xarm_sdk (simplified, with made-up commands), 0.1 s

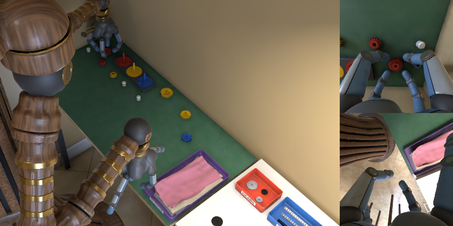R 299 -212 974, -1 5 -100, 54 -84 -5, 28, tips 0 -24 179, 146 0 157, 0 24 179, -146 0 158. L 471 663 802, 0 -1 -100, -88 48 0, 60, tips 0 39 179, 40 0 179, 0 -40 179, -39 0 178. Base. Camera 21 -1018 2297, 29 59 -75, 91 -41 3
right.set_servo_cartesian([298.8, -212.3, 974.3, -177.3, -0.8, 32.7])
right.set_gripper_position(122)
right.move_thumb(0.0, -24.0, 178.6)
right.move_index(146.1, -0.1, 157.4)
right.move_middle(0.3, 23.6, 179.0)
right.move_ring(-145.8, 0.0, 157.6)
left.set_servo_cartesian([470.9, 663.4, 802.1, -179.8, -0.4, -118.4])
left.set_gripper_position(259)
left.move_thumb(0.0, 39.4, 179.0)
left.move_index(39.8, -0.1, 178.7)
left.move_middle(-0.3, -39.7, 178.6)
left.move_ring(-39.4, 0.0, 178.4)
base.move(0.0, 0.0, 0.0)

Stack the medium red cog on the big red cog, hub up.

right.set_servo_cartesian([298.9, -212.4, 974.2, -177.2, -0.9, 32.7])
right.move_thumb(0.0, -24.1, 179.0)
right.move_index(145.8, -0.1, 157.6)
right.move_middle(0.3, 23.9, 179.2)
right.move_ring(-145.7, 0.0, 157.4)
left.set_servo_cartesian([470.9, 664.2, 798.8, -179.8, -0.3, -118.4])
left.set_gripper_position(256)
left.move_thumb(0.0, 38.9, 178.4)
left.move_index(39.5, -0.1, 178.6)
left.move_middle(-0.3, -39.2, 178.4)
left.move_ring(-38.9, 0.0, 178.2)
